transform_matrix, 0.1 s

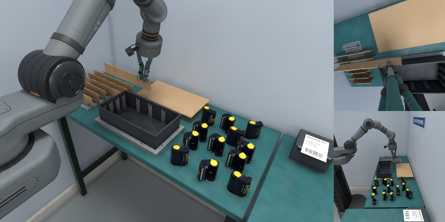R 662 103 160, 8 24 -97, 50 -85 -17, 7. Base. Camera -11 -466 613, 68 45 -58, 57 -82 4
matrix: 0.862 0.500 0.079 0.662 0.470 -0.849 0.242 0.103 0.188 -0.172 -0.967 0.160; gripper: 0.007
base: 0.000 0.000 0.000

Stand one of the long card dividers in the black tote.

matrix: 0.867 0.496 0.053 0.636 0.469 -0.846 0.252 0.058 0.169 -0.194 -0.966 0.162; gripper: 0.000
